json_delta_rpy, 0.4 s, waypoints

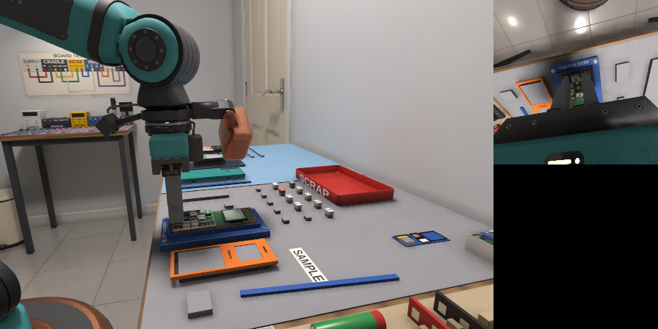R 489 -120 41, 0 0 -100, -11 99 0, 20. Camera 547 -539 211, 12 96 -24, 99 -13 -2

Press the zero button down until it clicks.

{"arm": {"position": {"x": -0.5, "y": -0.2, "z": 3.0}, "rotation": {"roll": -0.2, "pitch": 0.2, "yaw": 0.0}, "grip": 0.07}}
